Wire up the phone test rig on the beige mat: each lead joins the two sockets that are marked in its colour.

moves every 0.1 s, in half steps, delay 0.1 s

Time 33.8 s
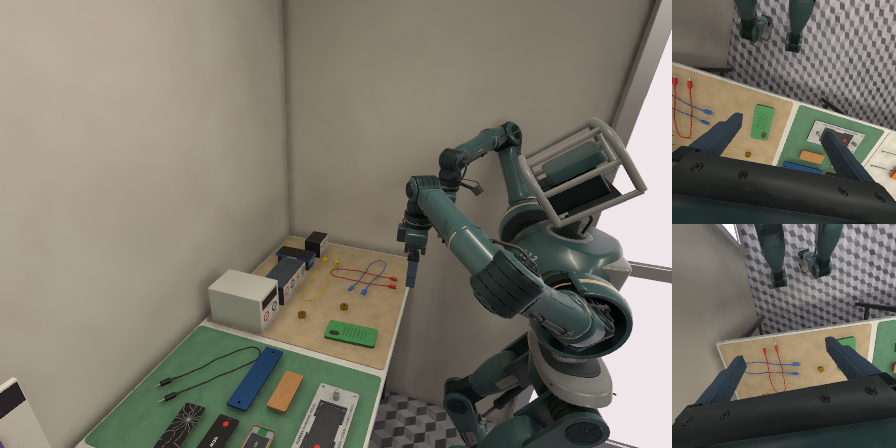C525 R585624499500600500474500404110e643561546 L549624435500600500475500403110e567582363

hold
R500494500 L500494500
R500480500e500482500 L500480500e500482500
R500462500e500464500 L500464500e500464500
R500454500e500454500 L500454500e500454500
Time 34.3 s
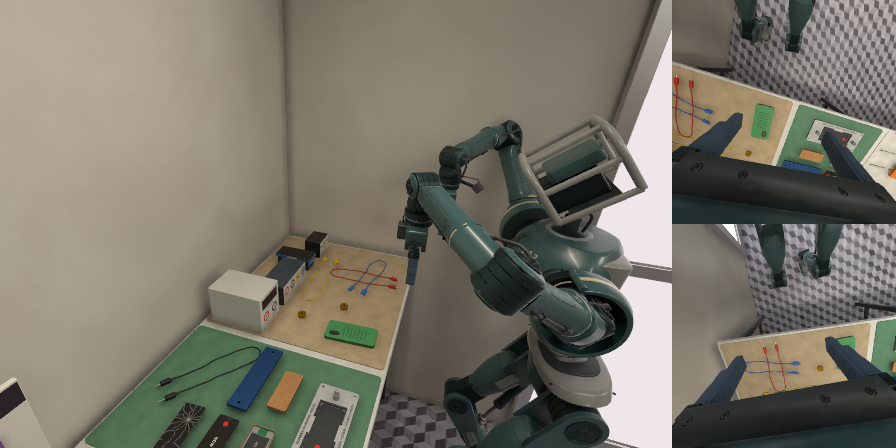C525 R585621499500600500474500404110e643560546 L549621435500600500475500403110e567580363

R500456500e500456500 L500456500e500456500
R500466500e498458499 L500464500e498460499
R500482500e497474501 L500482500e498476499
Re500492500
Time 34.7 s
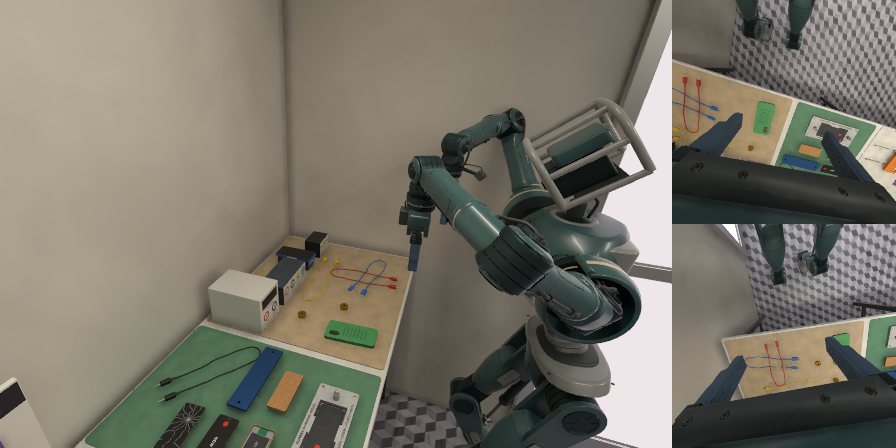C525 R585613499500600500474500404110e643549546 L549612435500600500475500403110e567570363

hold
hold
hold
hold
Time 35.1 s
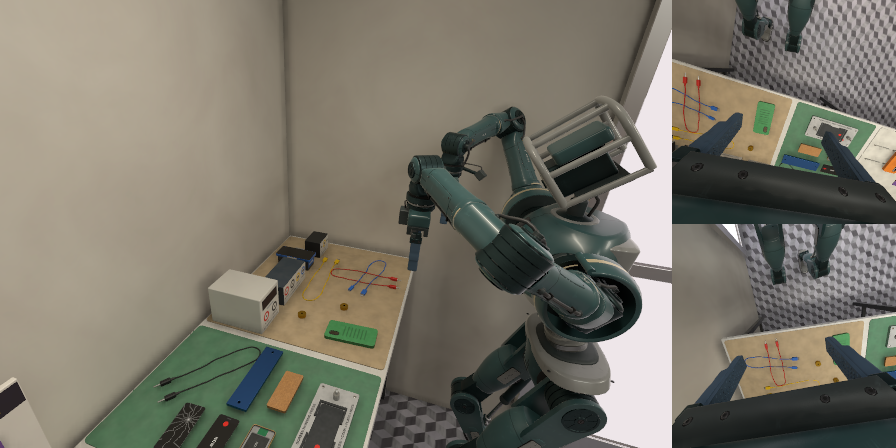C525 R585613499500600500474500404110e643549546 L549612435500600500475500403110e567570363

B501502499
B504505496
L500500500 B508510493
B512515490
B516519487
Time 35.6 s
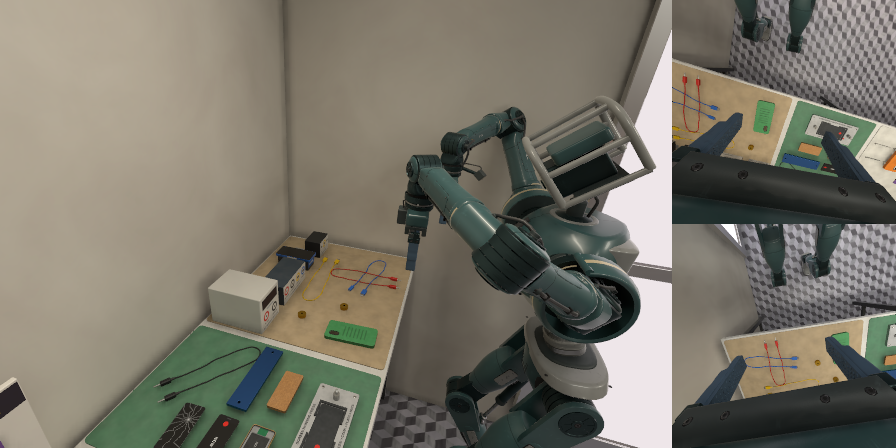C525 R584613498500600500472500404110e641549543 L547612434500600500474500404110e562570362

B519523483
B521527481
B524530479
B526532477
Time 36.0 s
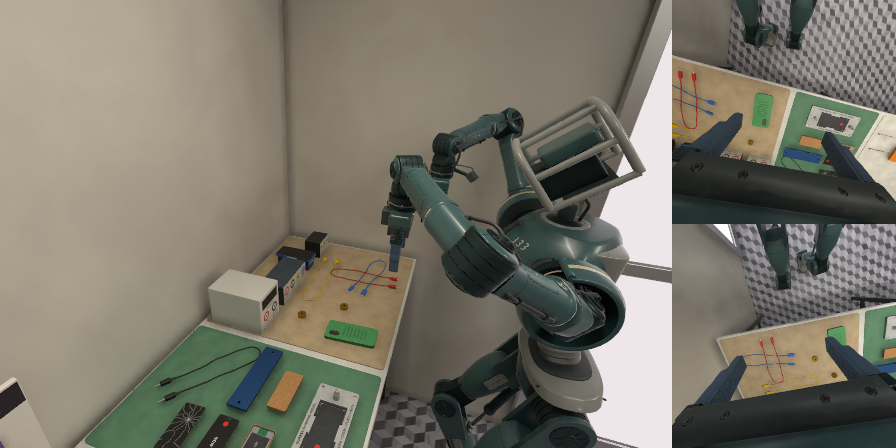C525 R576613494500600500467500405110e635549536 L536612432500600500469500405110e546570359

B528534475
B530536474
B531538474
B531538473
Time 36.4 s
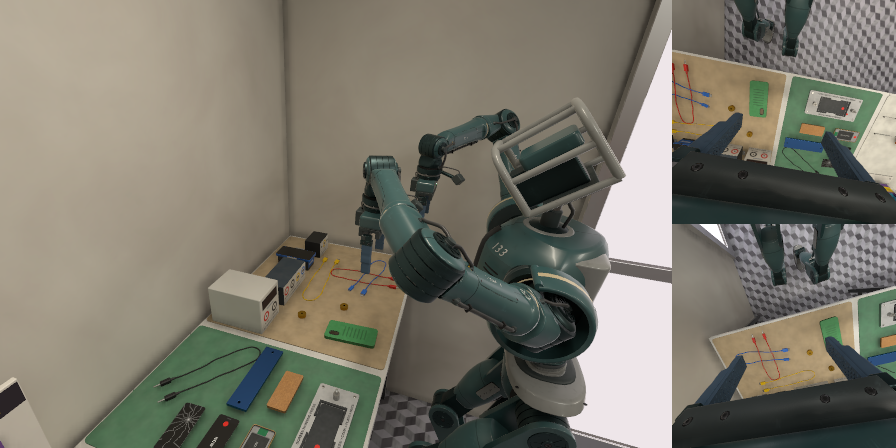C525 R564613488500600500461500408110e626549526 L519612430500600500462500408110e524570356

B531538473
B530537473
B529536474
B528534476
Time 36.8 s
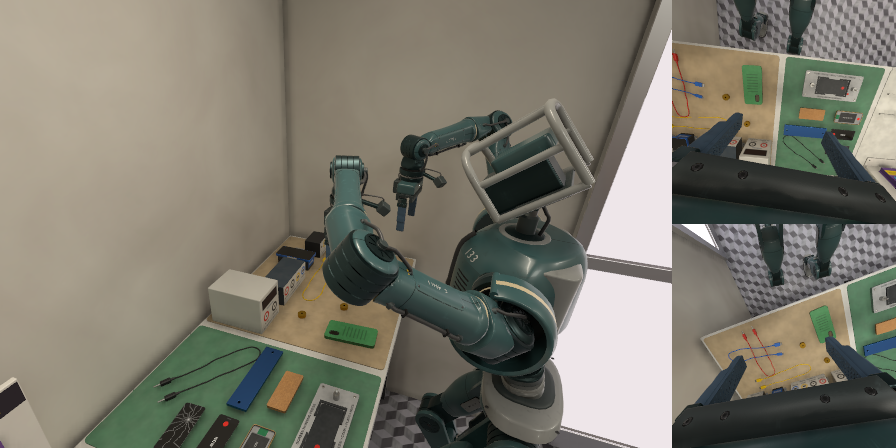C525 R552613484500600500454500411110e619549518 L504612429500600500455500410110e506570355

B527532477
B524529479
B521526481
B518523484
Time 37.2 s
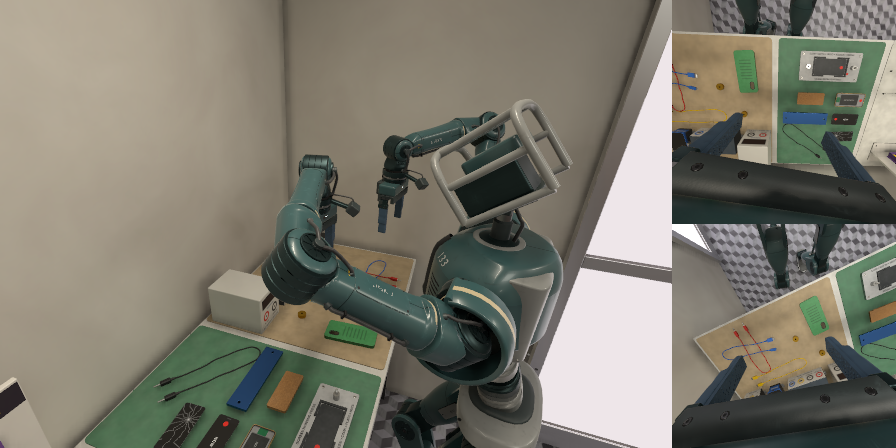C525 R539613480500600500448500415110e607549509 L487612429500600500449500414110e482570355

B515519487
B512515490
B508510493
B504505496
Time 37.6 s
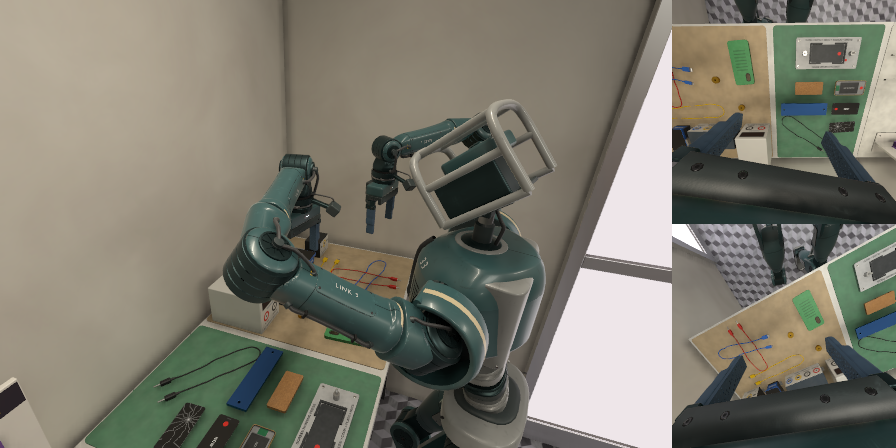C525 R534613479500600500445500417110e603549506 L479612429500600500446500416110e474570356

hold
hold
hold
hold
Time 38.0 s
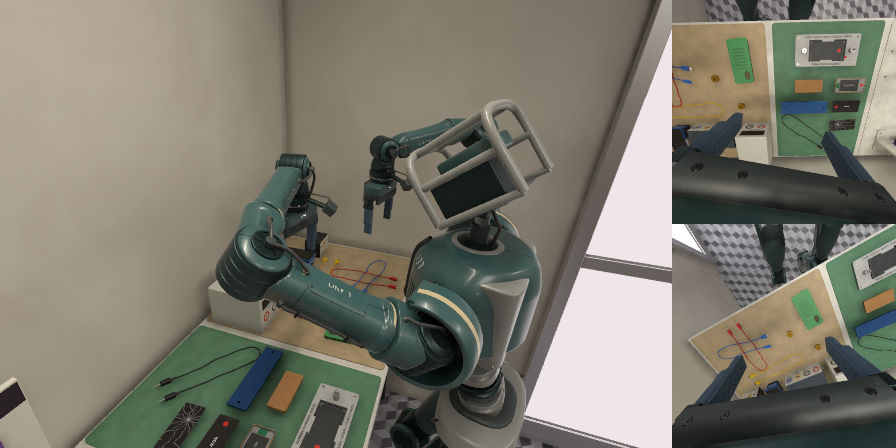C525 R533613479500600500444500417110e603549505 L478612429500600500445500416110e472570356

R510508501489510496460e505518523 L500516494503502492460
R522516503475524492460e516534539 L503534486506504481460
R530524504460538489460e532546549 L504556476512506470460
R533524503449548487460 L506566470513506466460
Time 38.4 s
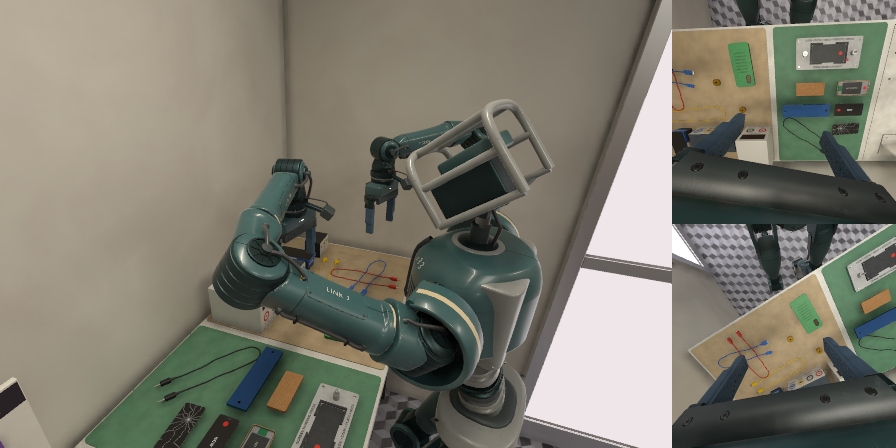C525 R536615479503599488435493424096e606555511 L479617428509600503444508418095e469577351

R528518499445554488460 L508558471512504470460
R522510499444558490460 L510540478510502478460
R513502500444558490460 L506520489506500487460
R503496503446558490464 L501506496501500496465
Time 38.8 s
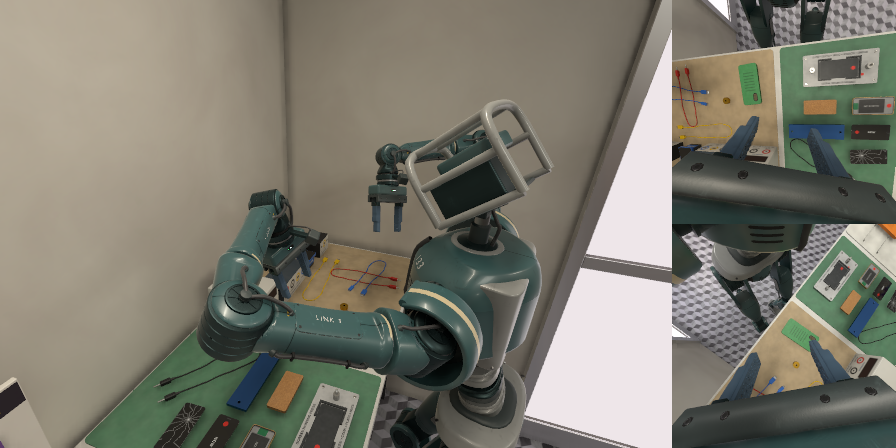C525 R541618479498586449410476463060e618569521 L480628422528595511445525420059e467586342

R496492507447558489500 L500500500500500500500
R492488512447558489500 L500500500
R485484518448558487500
R482484523446556486500
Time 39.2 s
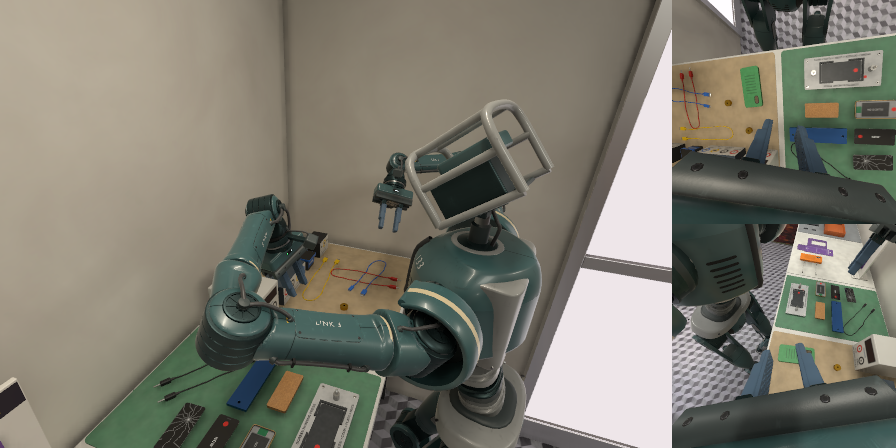C525 R540616481476561425403479514028e630585525 L480628422529595511445526420028e467586342

R478484528444554483500
R478484535442554483500
R477484539441550480500
R475488542439546480500
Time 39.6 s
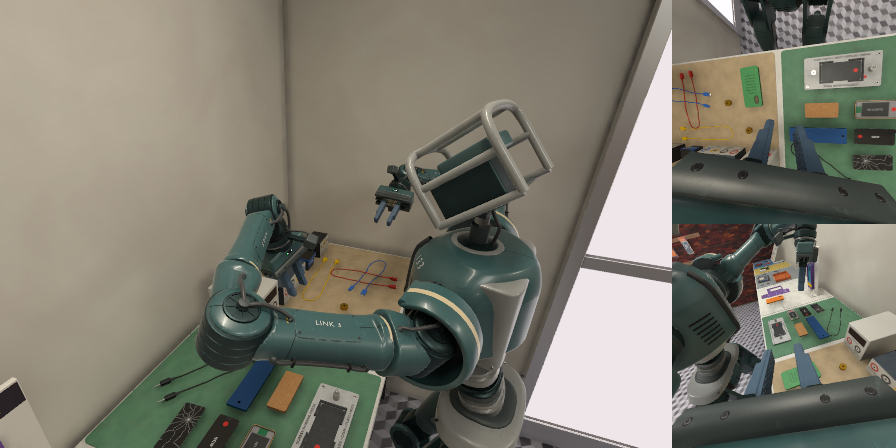C525 R535613487450533420416506555028e638605526 L480628422529595511445526420028e467586342

R472492546438544477500
R471494547436540477500
R471496549434536476500
R470502553430534475500
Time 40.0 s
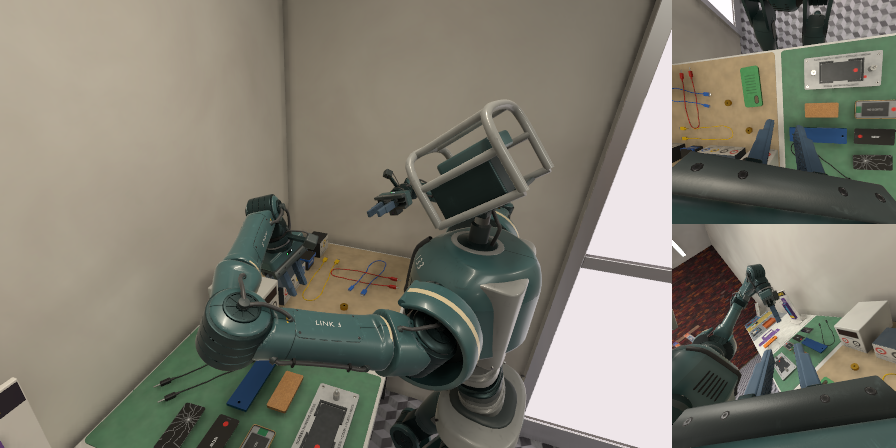C525 R530611497430508429440547565028e641623523 L480628422529595511445526420028e467586342

R468506552429530474500e509520491
R466510552429526474500
R463516549429522474500
R459518545428520476500
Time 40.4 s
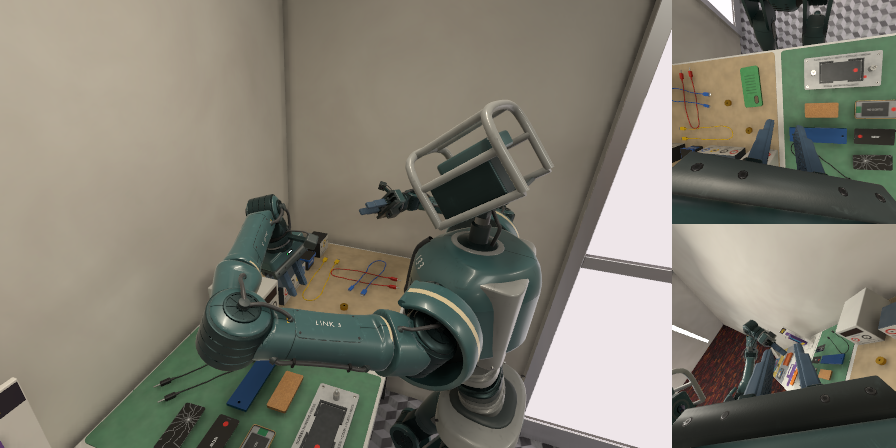C525 R523613507416490446465585540028e642625522 L480628422529595511445526420028e467586342

R456522544427518473500
R454526542427514473500
R451532539427512473500
R448536535427512473500
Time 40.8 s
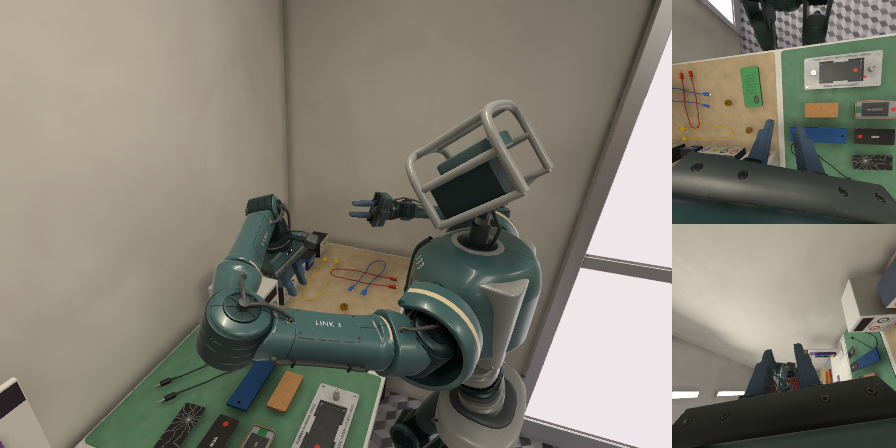C525 R513618516408483465485599492028e637627525 L480628422529595511445526420028e467586342

R444540530425510471500
R442542527425510471500
R439544524425510471500
R438546521425510471500
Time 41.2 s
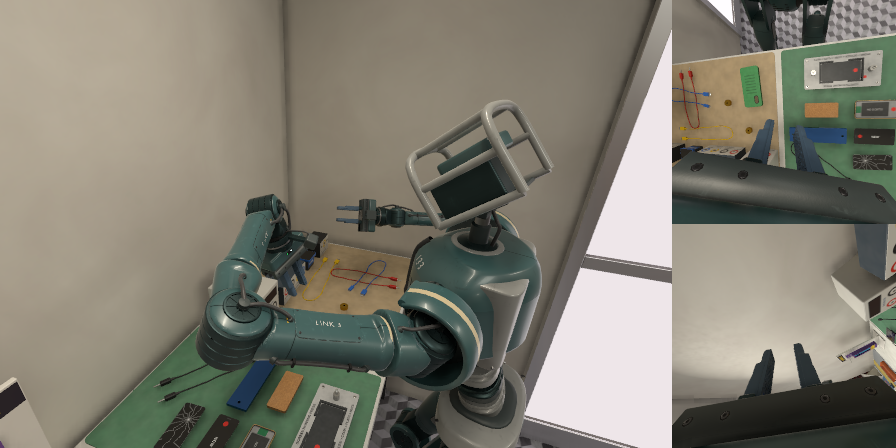C525 R501626523403488480502581442028e628632528 L480628422529595511445526420028e467586342

R437548519428510470500
R435552518429512468500
R437552517429516466500
R437554517430520464500
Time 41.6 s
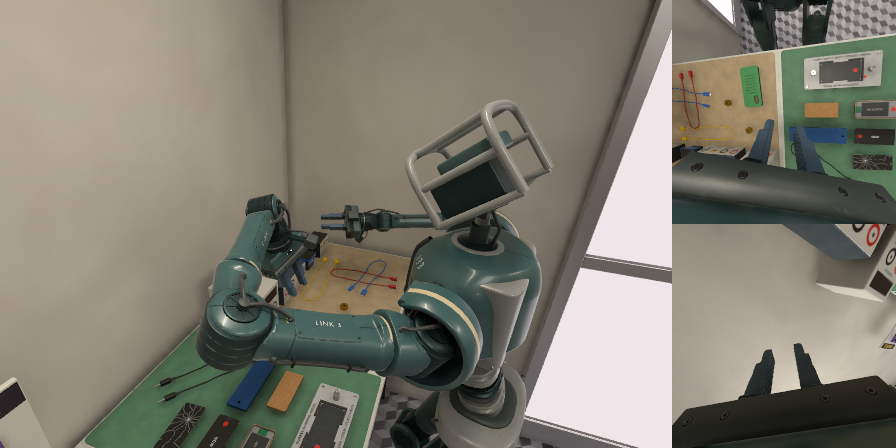C525 R487637527400503491509539408028e616629532 L480628422529595511445526420028e467586342

R441556518432526463500
R446558522437530462500e432488509
R457558528439534463500e435496504
R463556534443540462500
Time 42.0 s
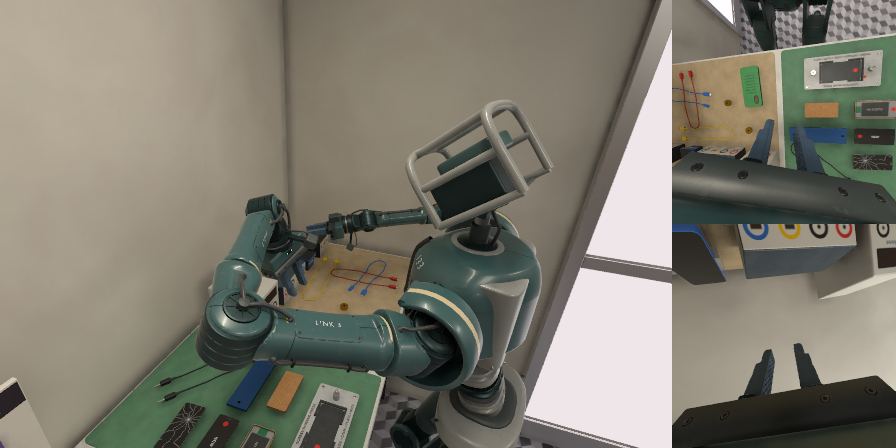C525 R477647530403525502497496400028e605626534 L480628422529595511445526420028e467586342

R474552540448548461500
R485548544452552461500
R502544551458556461500
R514538558464560463500e443484494
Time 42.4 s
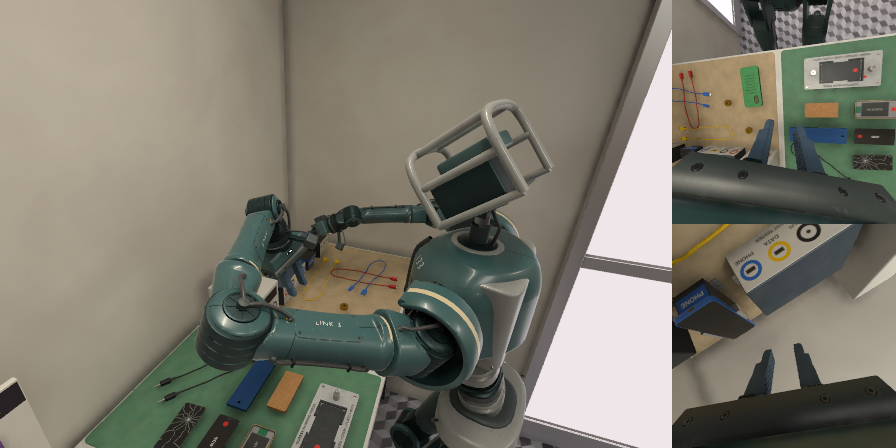C525 R471659540421558519454463419028e588626533 L480628422529595511445526420028e467586342

R531530559470564463500
R544522559475566462500
R555514556477568463500
R566506554480568464500
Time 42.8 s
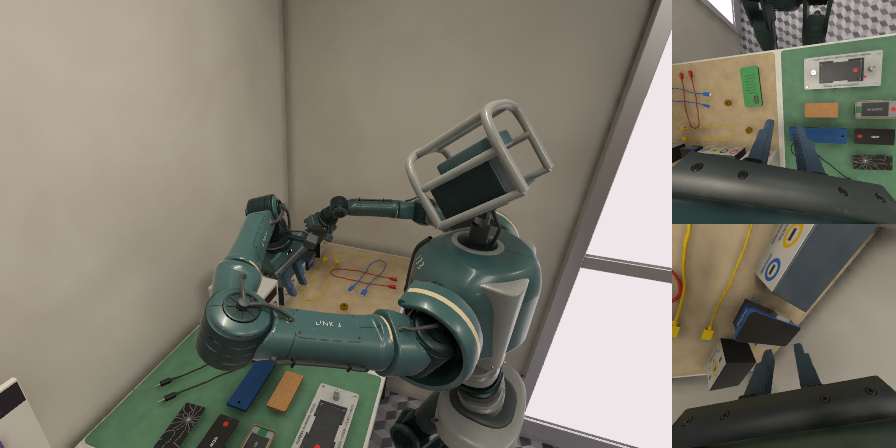C525 R478665552453581534415468459028e578622532 L480628422529595511445526420028e467586342

R580498546483568463500
R587492537484566461500
R576488525486554466500e473470491
R557488513491538476500e480474496
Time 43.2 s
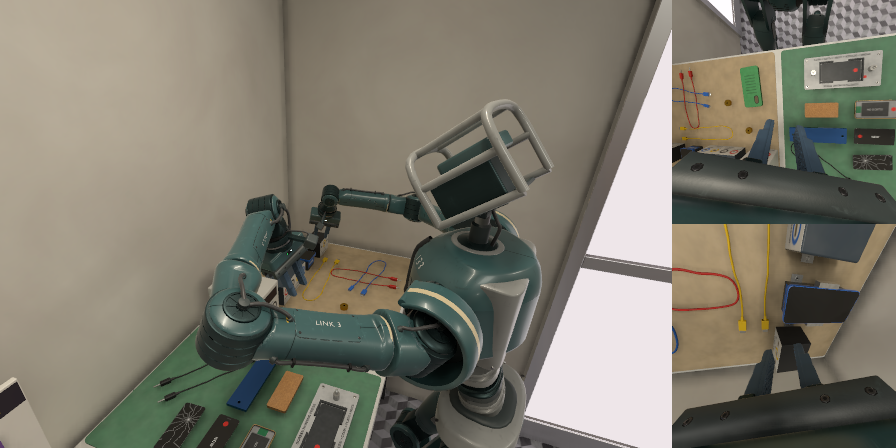C525 R494664562495593536401491508028e571617530 L480628422529595511445526420028e467586342

R532492506496522486500e489486496
Re494494498
hold
hold
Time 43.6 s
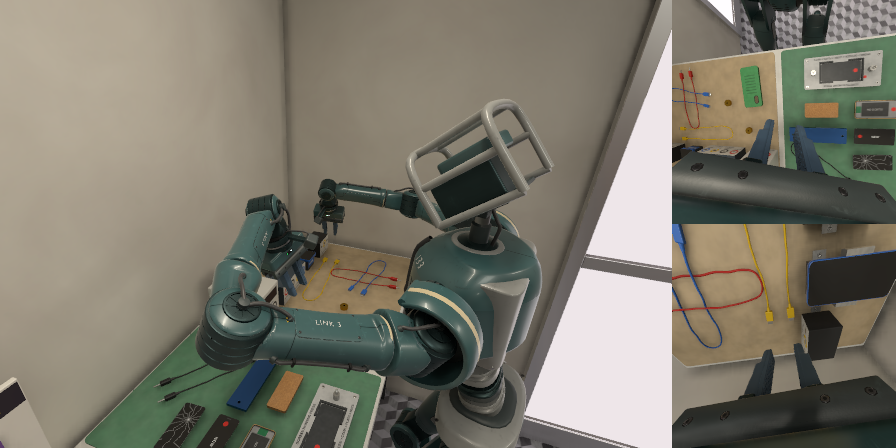C525 R500663563507594534402500522028e569615529 L480628422529595511445526420028e467586342

hold
R493524502500500500504
R485552506
R480580508
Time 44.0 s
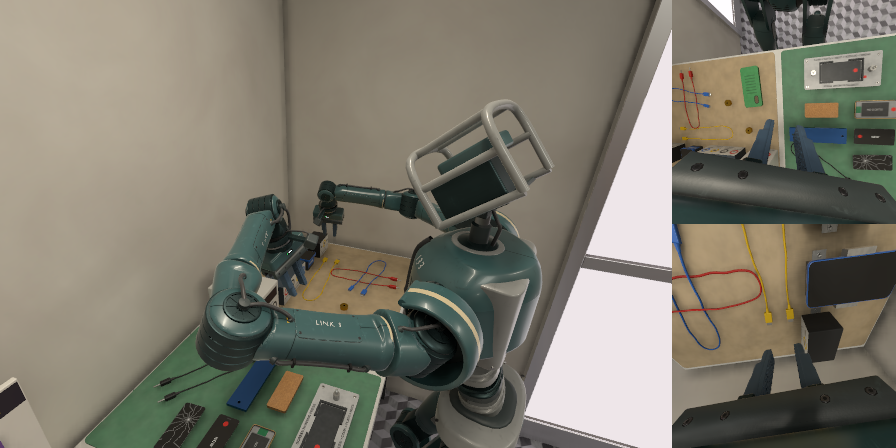C525 R499668563507594534402500522032e568617528 L480628422529595511445526420028e467586342

R478590509500502500500
R481582506499506502500
R486562504499508502500
R493534502
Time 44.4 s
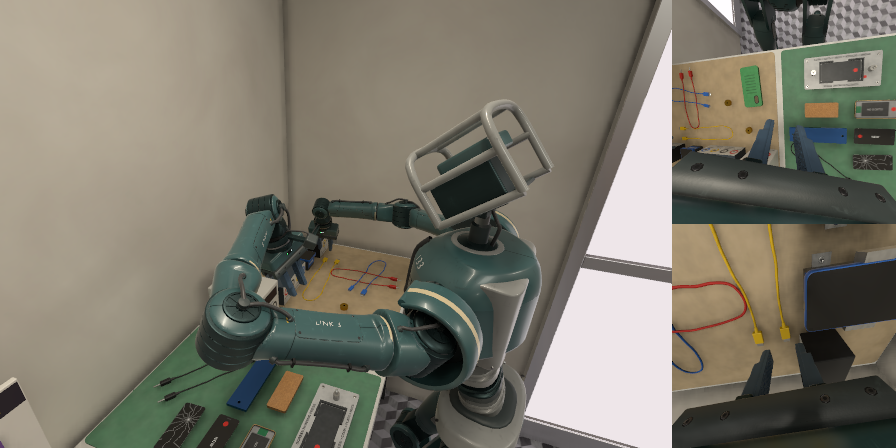C525 R495684565508594533403500525032e561625524 L480628422529595511445526420028e467586342

hold
hold
hold
hold
R501516509501502498500
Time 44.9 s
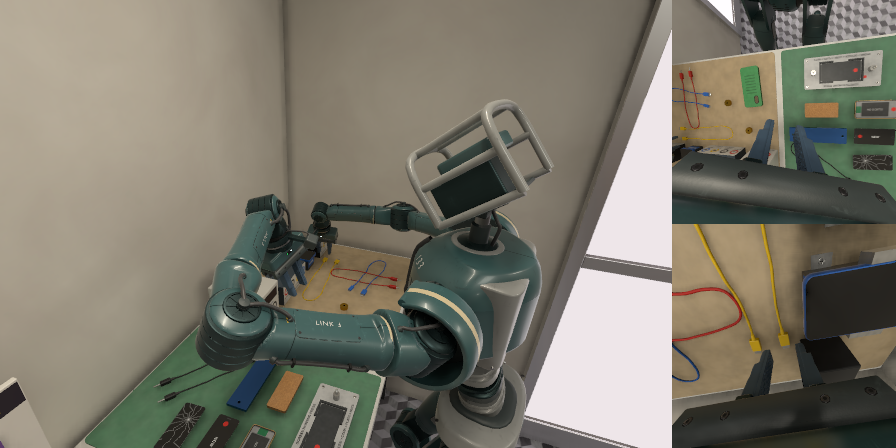C525 R494685565508594533403500526032e561626523 L480628422529595511445526420028e467586342

R504532518501504498500
R506542519500504500500
R503542516
R503538509500502500500
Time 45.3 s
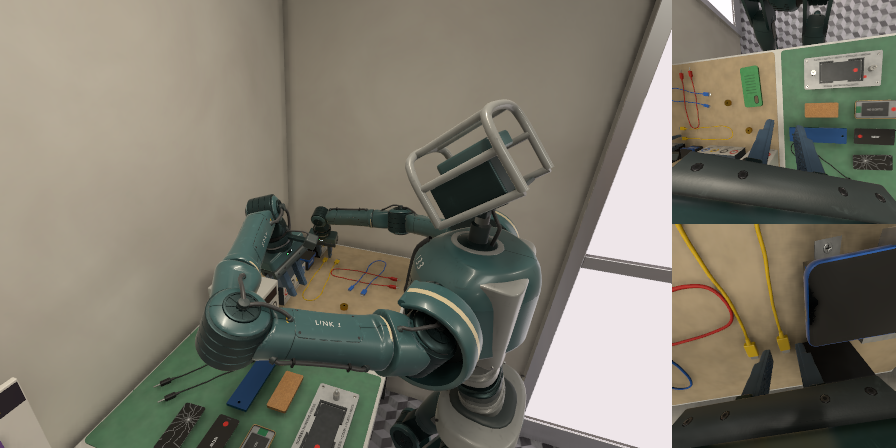C525 R495692568509594533404500528032e559628521 L480628422529595511445526420028e467586342

R501532503
R498522499
R500516500
hold
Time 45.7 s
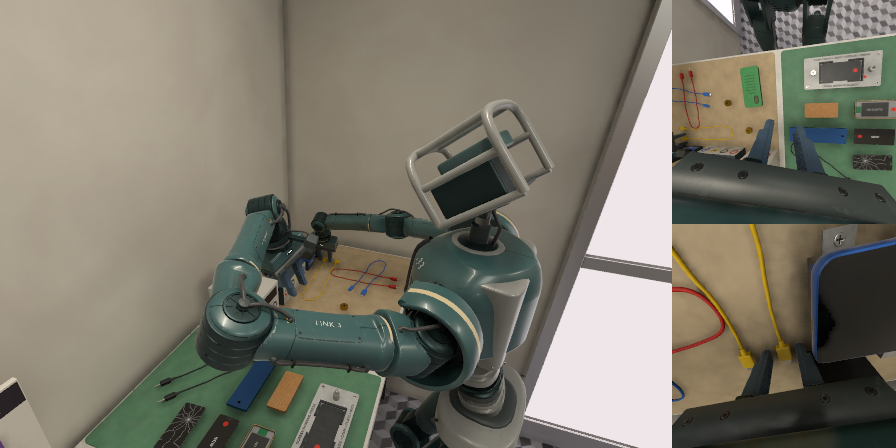C525 R495697569510594533404500529032e556631519 L480628422529595511445526420028e467586342

hold
R500504500
R500496500
R497494495
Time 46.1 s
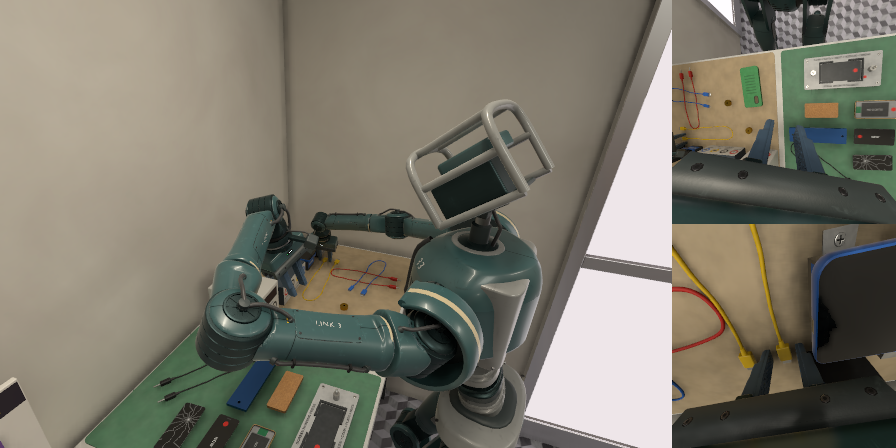C525 R495697569510594533404500528032e556630519 L480628422529595511445526420028e467586342

R496494492
R496500494
R499506497
hold
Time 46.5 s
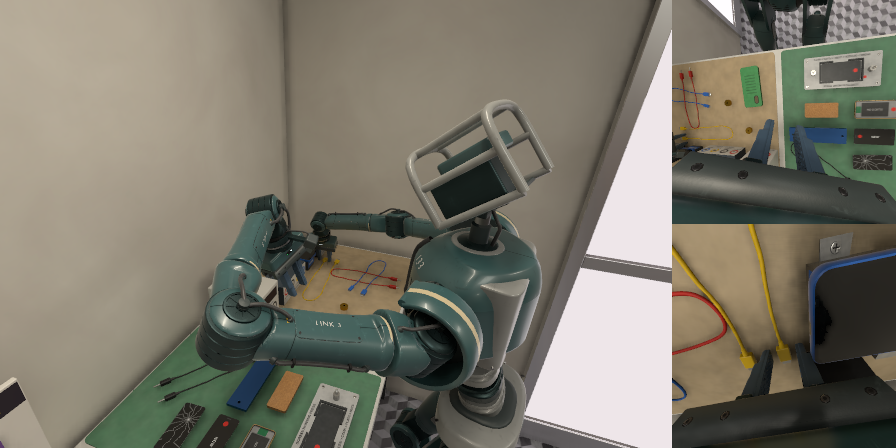C525 R495696568510594533404500529032e557630519 L480628422529595511445526420028e467586342

R501504498
hold
R498502499500500500468
hold
hold
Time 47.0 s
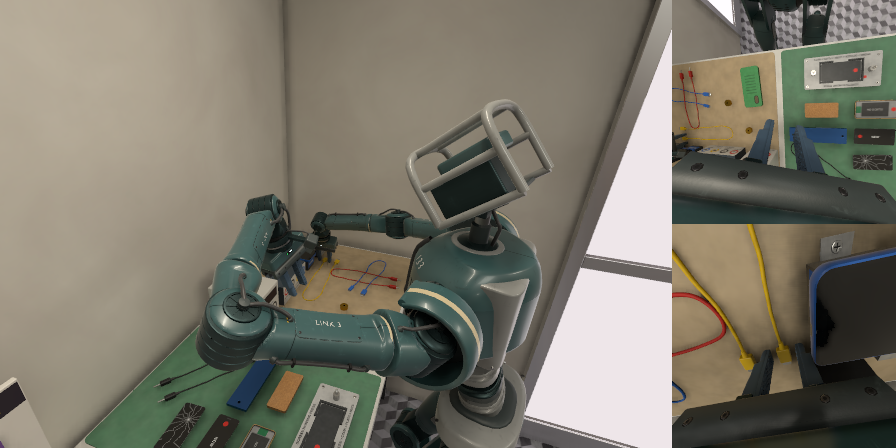C525 R495697568510594532404500529022e556631519 L480628422529595511445526420028e467586342

hold
hold
hold
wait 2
R500476500e507482511
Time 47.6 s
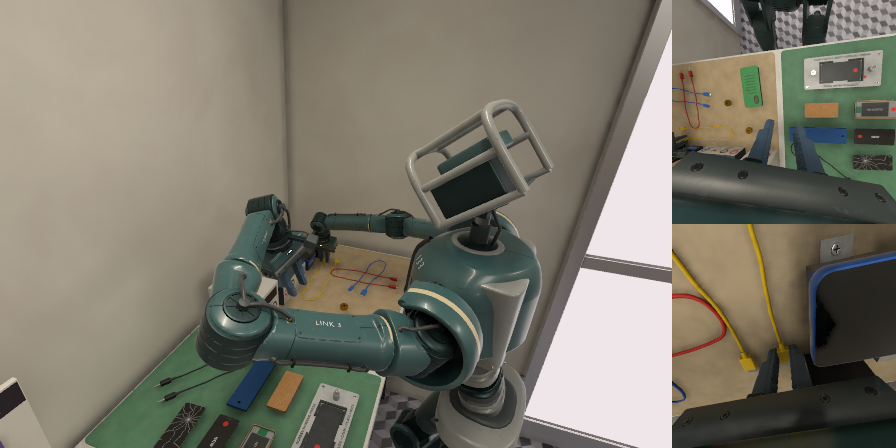C525 R495697568510594533404500529016e556631519 L480628422529595511445526420028e467586342

R499450496500496500500
R498430480500482500500
R494428460500466500500
R491434438500448500500
